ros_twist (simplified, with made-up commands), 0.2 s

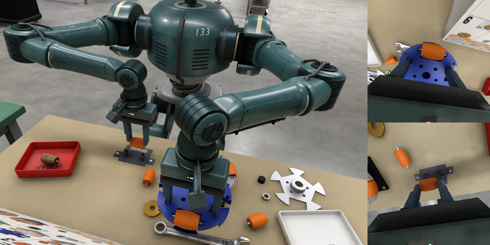R 338 -71 886, 0 0 -100, 0 -100 0, 43. L 557 138 953, 0 0 -100, 0 -100 0, 82. Base. Camera 837 174 1369, -78 -17 -61, -25 97 5

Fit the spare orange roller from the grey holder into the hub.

right_twist: {linear: {x: -0.018, y: 0.197, z: 0.104}, angular: {x: 0.00, y: 0.00, z: 0.00}}
right_gripper: {position: 0.031}
left_twist: {linear: {x: 0.000, y: 0.000, z: 0.000}, angular: {x: 0.00, y: 0.00, z: 0.00}}
left_gripper: {position: 0.070}
cmd_vel: {linear: {x: 0.000, y: 0.000}, angular: {z: 0.00}}
